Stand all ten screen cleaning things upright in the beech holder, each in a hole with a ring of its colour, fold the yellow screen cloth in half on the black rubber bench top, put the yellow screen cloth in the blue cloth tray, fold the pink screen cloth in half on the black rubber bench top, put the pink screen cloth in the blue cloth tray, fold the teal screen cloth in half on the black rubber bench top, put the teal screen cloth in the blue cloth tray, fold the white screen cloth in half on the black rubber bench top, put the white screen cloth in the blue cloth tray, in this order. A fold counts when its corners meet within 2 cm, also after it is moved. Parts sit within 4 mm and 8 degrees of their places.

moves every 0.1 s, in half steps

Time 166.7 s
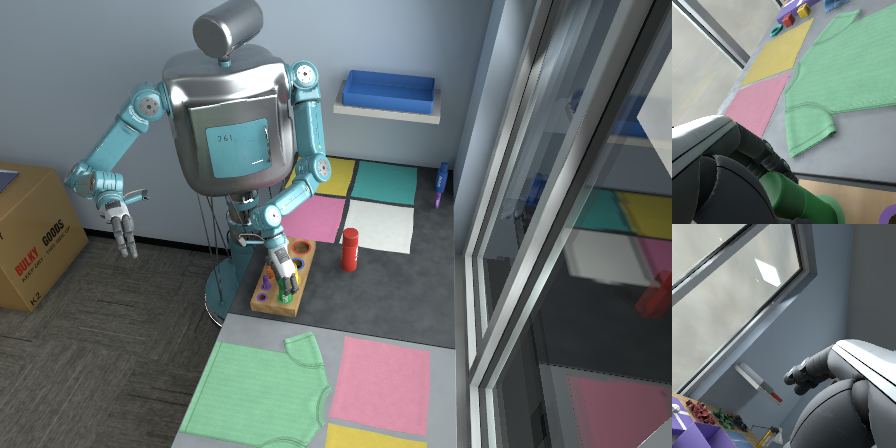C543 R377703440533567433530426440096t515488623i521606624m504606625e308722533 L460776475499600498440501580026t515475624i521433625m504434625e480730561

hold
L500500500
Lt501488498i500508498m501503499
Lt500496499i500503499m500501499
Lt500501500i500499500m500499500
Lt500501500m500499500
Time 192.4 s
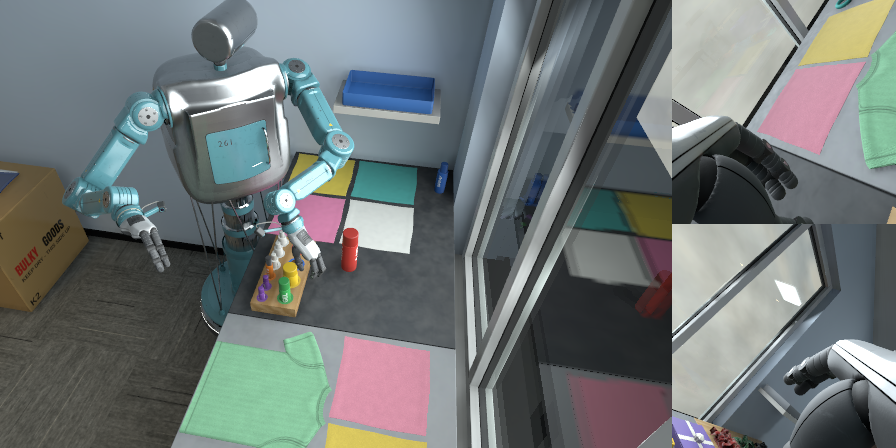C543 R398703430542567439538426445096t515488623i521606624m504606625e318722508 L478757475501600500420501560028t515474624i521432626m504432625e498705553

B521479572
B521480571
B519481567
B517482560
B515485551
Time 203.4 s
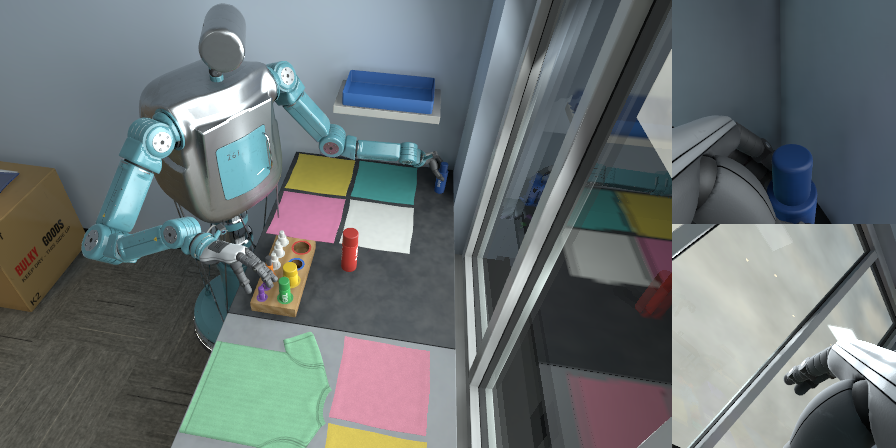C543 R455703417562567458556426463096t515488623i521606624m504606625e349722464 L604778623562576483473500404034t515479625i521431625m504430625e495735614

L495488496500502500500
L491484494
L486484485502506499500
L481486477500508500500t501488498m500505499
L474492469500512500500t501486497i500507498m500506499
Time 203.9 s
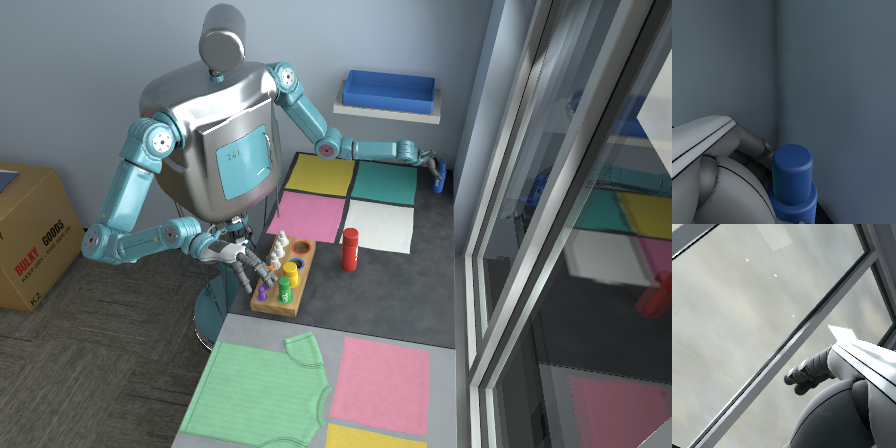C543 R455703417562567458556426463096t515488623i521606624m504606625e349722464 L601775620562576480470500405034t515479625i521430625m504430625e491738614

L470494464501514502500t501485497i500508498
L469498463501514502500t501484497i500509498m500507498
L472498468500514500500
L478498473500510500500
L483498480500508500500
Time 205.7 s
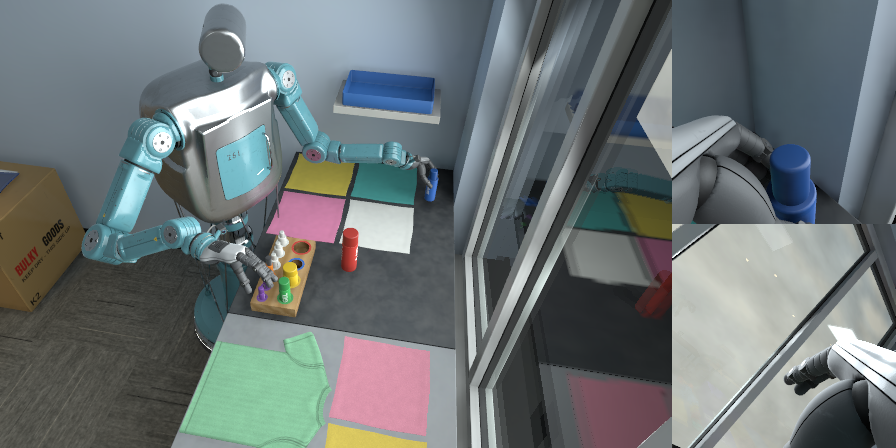C543 R455703417562567458556426463096t515488623i521606624m504606625e349722464 L591773604555577468449501414033t516479625i521431625m504430626e480744616

L476496454500522500500
L474494448498526501500
L470494441498530501500t500485497m501507498
L468494438500532500500
L467494436500534500500
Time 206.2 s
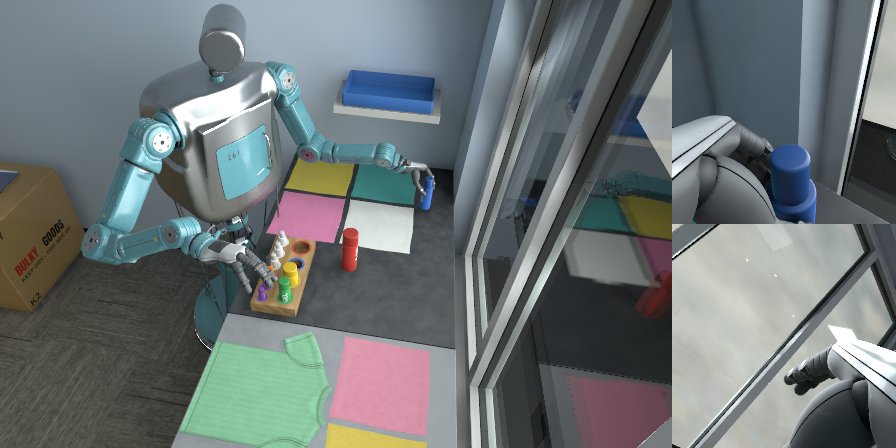C543 R455703417562567458556426463096t515488623i521606624m504606625e349722464 L583772590546577455430500429033t515479625i521431625m504430626e475746618

L467494436500534500500
L467494436498532501500e497498521
L468494435498532501500e503496519
L468494435500532500500e505496516
L466494432500532500500
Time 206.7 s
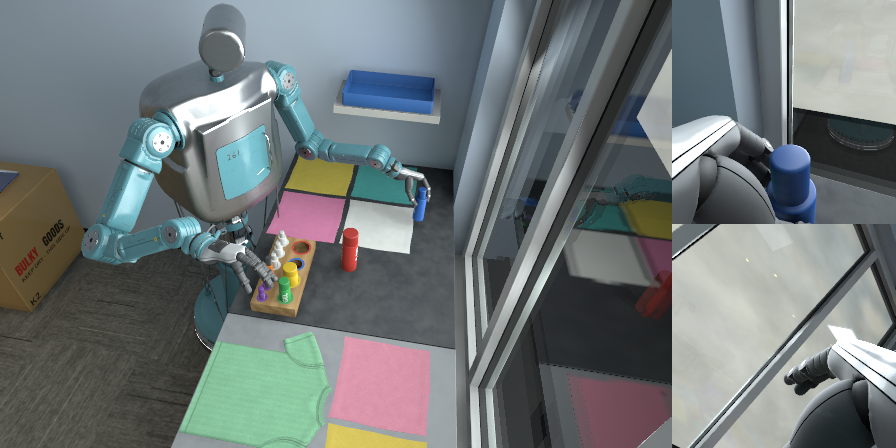C543 R455703417562567458556426463096t515488623i521606624m504606625e349722464 L575771572531577444412500452033t515479625i521431625m504430626e475745622

L464492428498530501500
L461492423498530501500
L461494420500530500500
L460492419499528498500
L460492419497528499500
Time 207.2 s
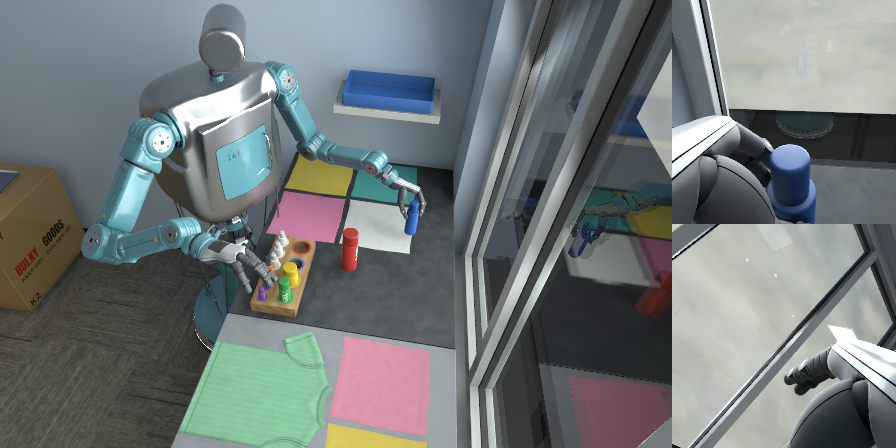C543 R455703417562567458556426463096t515488623i521606624m504606625e349722464 L566769553516577438403500475033t515479625i521431625m504430626e476745620

L459494417498528501500
L460494419500528500500
L460494419500528500500e523492476
L460492419500528500500
L460492419500528500500
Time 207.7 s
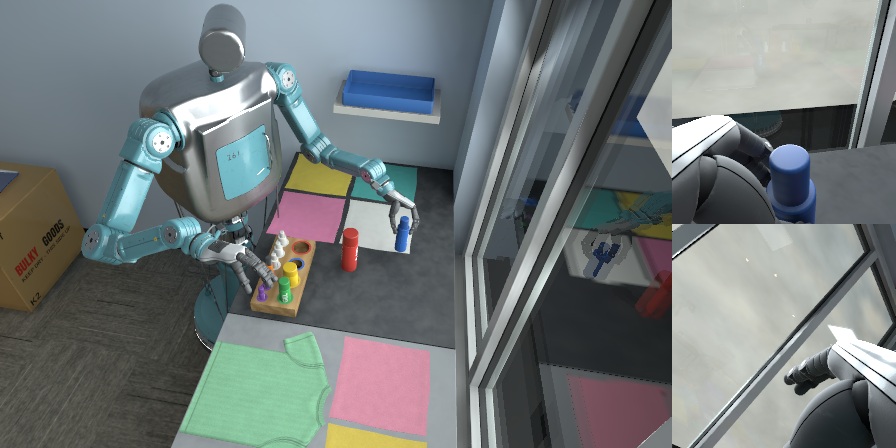C543 R455703417562567458556426463096t515488623i521606624m504606625e349722464 L555768531500577436400500500033t515479625i521431625m504430626e481744614

L459492417500528500500
L458492418500528500500
L455492425498528501500
L449494435498530501500
L442494446500532500500
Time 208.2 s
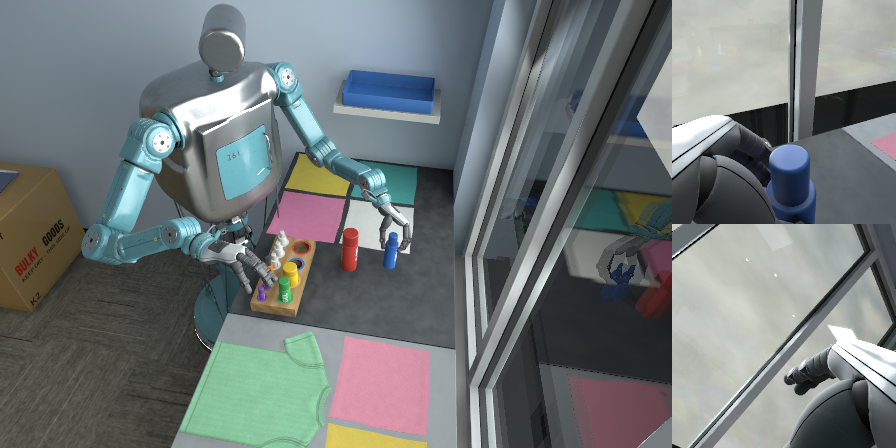C543 R455703417562567458556426463096t515488623i521606624m504606625e349722464 L542766508482576438404500528033t515479625i521431625m504430626e486741604

L436492455500532500500
L432492463500532500500
L428494465500532500500
L429494467500532500500
L429492469498532501500
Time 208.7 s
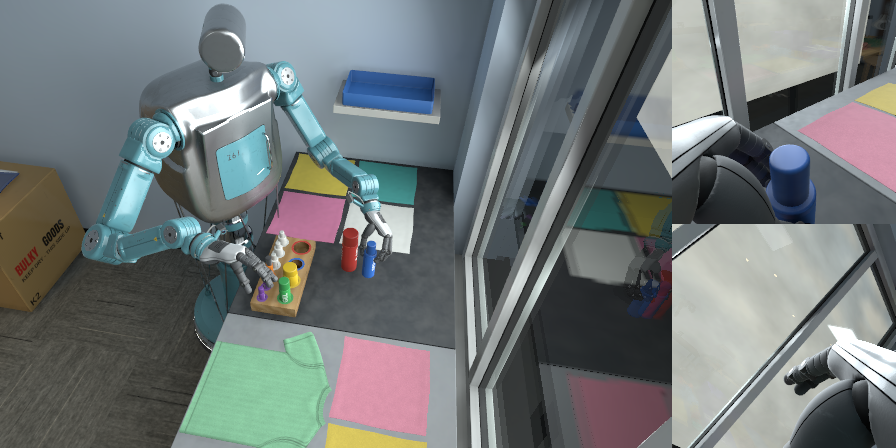C543 R455703417562567458556426463096t515488623i521606624m504606625e349722464 L524764498465577446416500555033t515479625i521431625m504430626e487740601

L428492479499530503500
L424494492501528502500
L421494510500524500500
L419496525500520500500
L418496535500518500500
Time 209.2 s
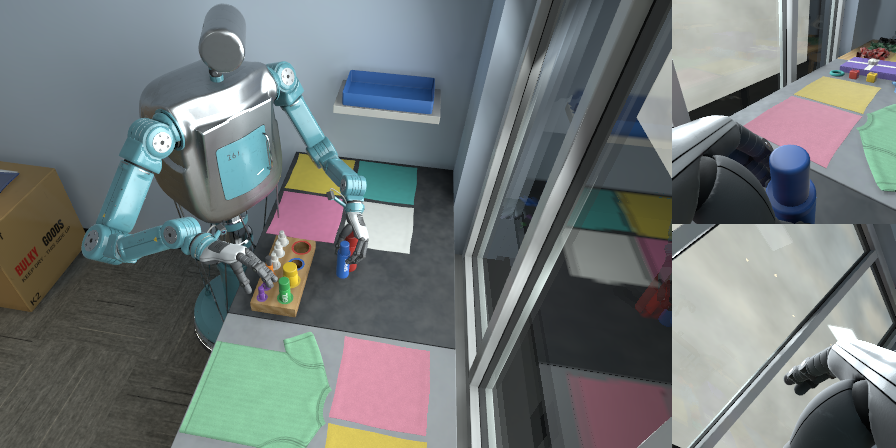C543 R455703417562567458556426463096t515488623i521606624m504606625e349722464 L503763497454577456431500573033t515479625i521431625m504430626e485741603

L419496540500516500500
L419498540500514500500
L416498536500510500500t502485497
L419500532500506500500
L424502529
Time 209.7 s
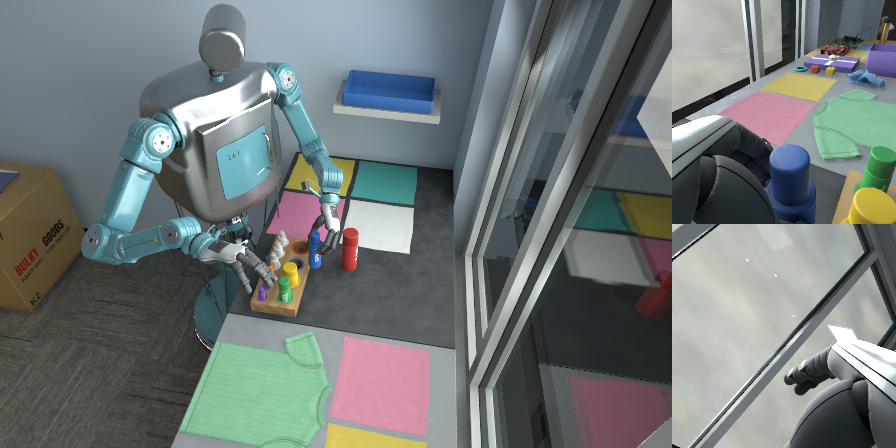C543 R455703417562567458556426463096t515488623i521606624m504606625e349722464 L481762506450577461439501579033t516479625i521431625m504430626e477745614

L435504525499502498500e468510528
L446506520
L462508515
L473510510
L486510504
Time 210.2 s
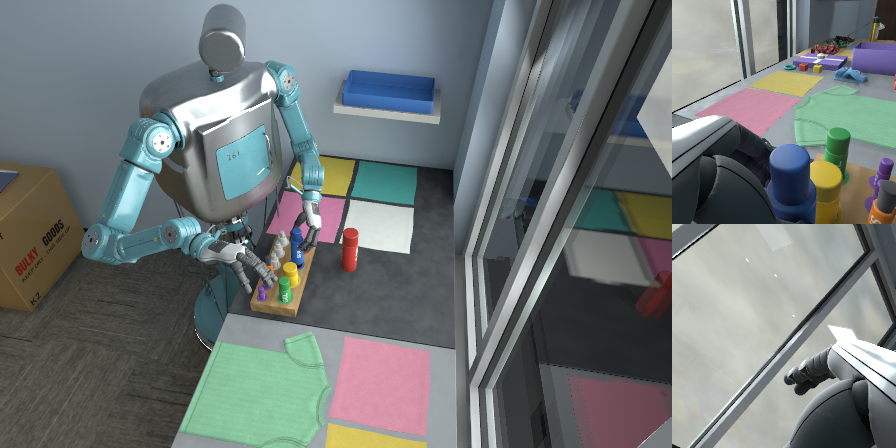C543 R455703417562567458556426463096t515488623i521606624m504606625e349722464 L469764510450577461440502580033t516479625i521431625m504430626e469748619

L496510500
L500508500502500499500
hold
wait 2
L500500500
L500504500
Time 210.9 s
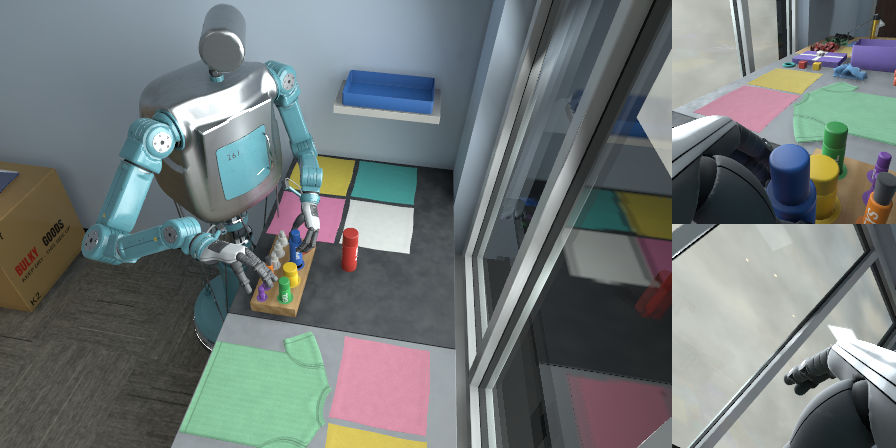C543 R455703417562567458556426463096t515488623i521606624m504606625e349722464 L468766511451578461440501580033t516479625i521431625m504430626e468748619

L497506499
L497506499502500499500
L500508500
L500510500
L500510500
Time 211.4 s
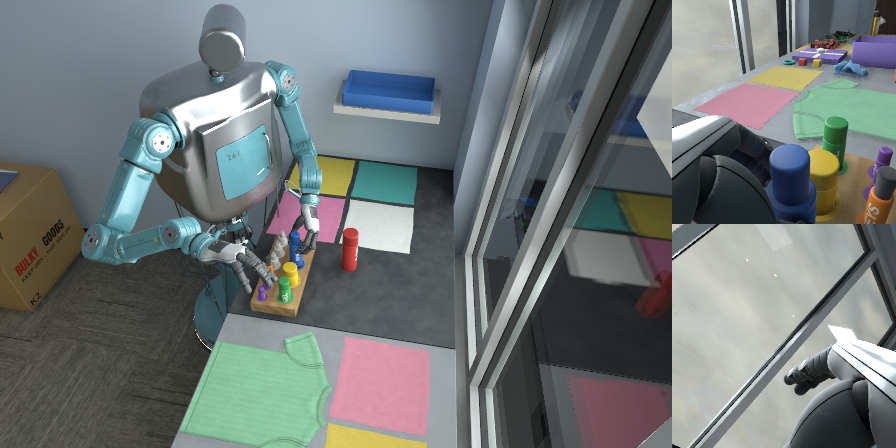C543 R455703417562567458556426463096t515488623i521606624m504606625e349722464 L467768511451578462440501580033t516479625i521431625m504430626e468748619

L500510500
L500510500
L500512500
L500512500
L501510502
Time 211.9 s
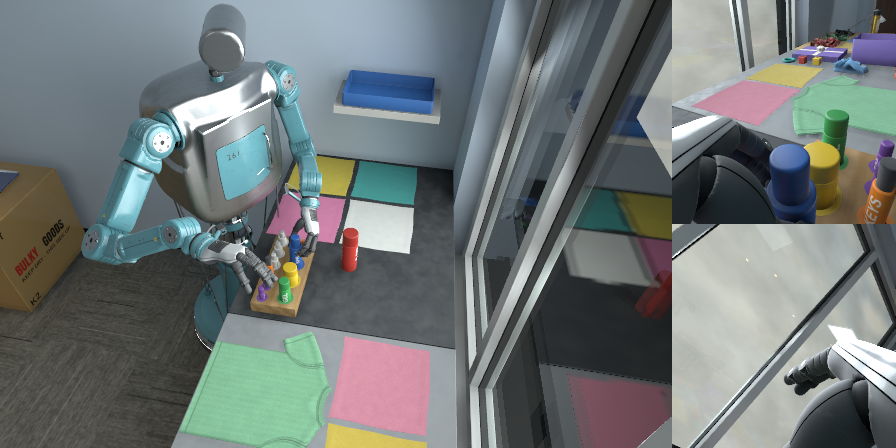C543 R455703417562567458556426463096t515488623i521606624m504606625e349722464 L467771511451578462440501580033t516479625i521431625m504430626e467748620

L501510502
L500510500
L500512500
L500510500
L500510500t500485497
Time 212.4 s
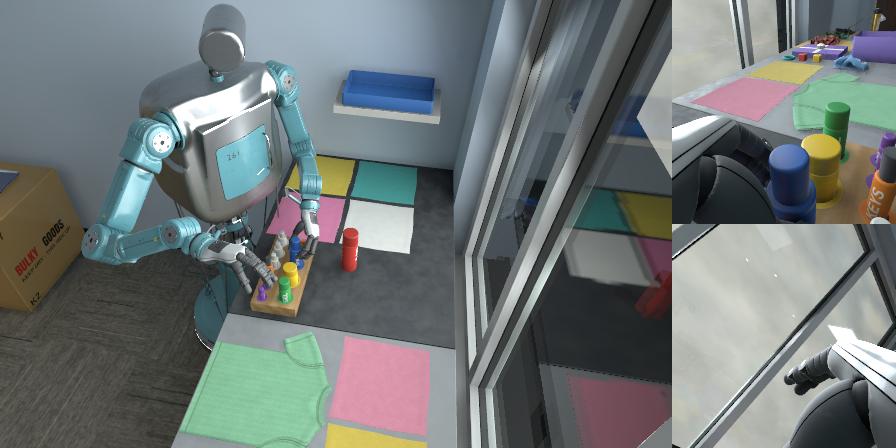C543 R455703417562567458556426463096t515488623i521606624m504606625e349722464 L467774511451578462440501580033t516479625i521431625m504430626e467748620

L500510500
L500512500
L500512500
L500500500500500500500
L501498502
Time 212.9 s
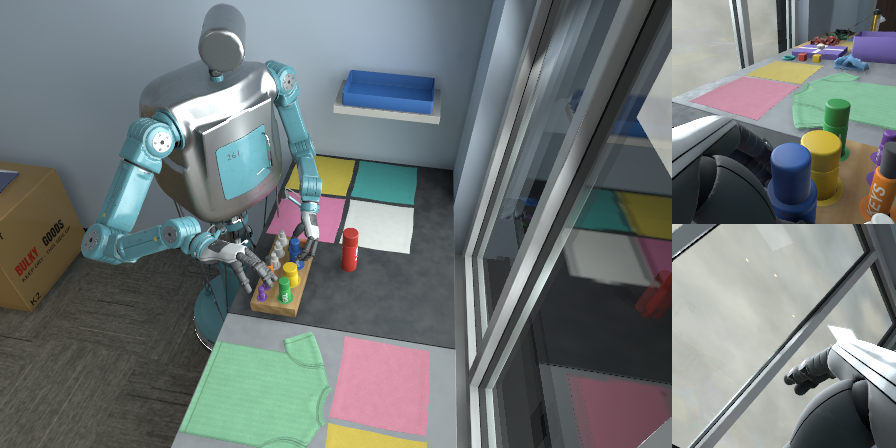C543 R455703417562567458556426463096t515488623i521606624m504606625e349722464 L467775511451578461440502580033t516479625i521431625m505430626e467748620

hold
hold
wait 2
Lt500486497i499508498m500506498
L500500500502500499500t500494499i500503499m500503499
Lt500501500i500499500m500499500
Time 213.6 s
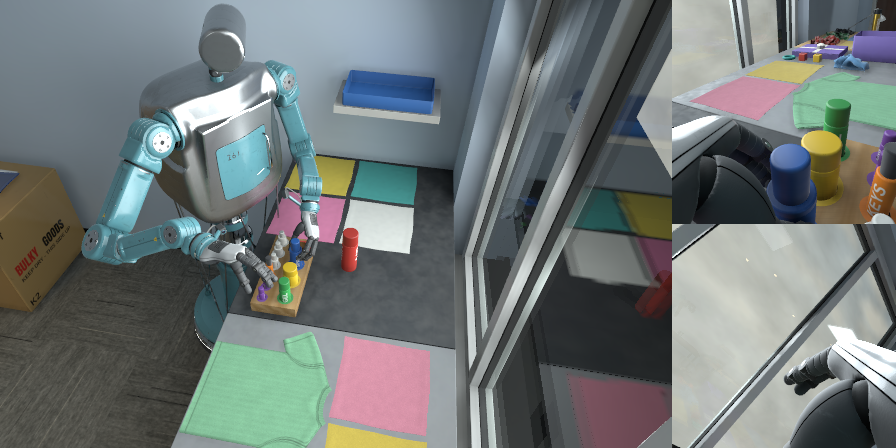C543 R455703417562567458556426463096t515488623i521606624m504606625e349722464 L467775511451578462440501580034t516479625i521431625m504430626e467748620

Lt500501500
Lt500502500i500498500m500498500
Lt500502500i500498500m500498500
Lt500504500i500496500m500496500
Lt500508500i500491500m500490500
Lt499507500i500490500m500490500
hold
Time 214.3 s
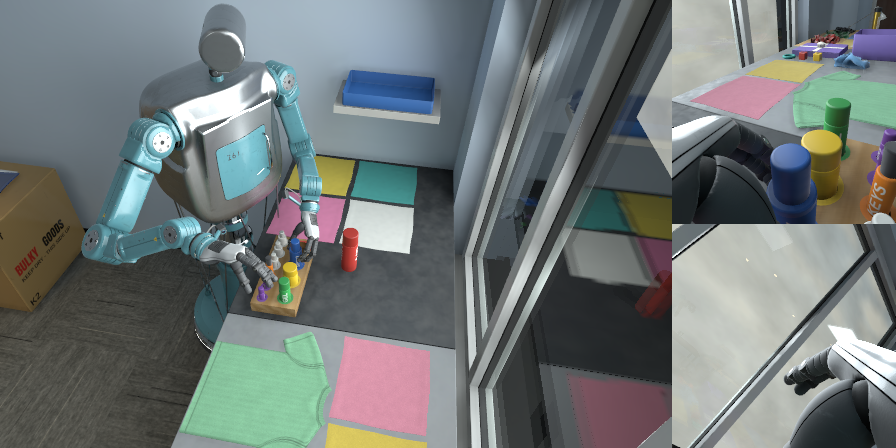C543 R455703417562567458556426463096t515488623i521606624m504606625e349722464 L467775511451579462440501580048t516486625i521423625m504422626e467748620

Lm500497499
hold
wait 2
L504500502t500501500i500499500m500499500
L508498505t500506500i500493500m500494500
L514496510t500509500i500490500m500491500
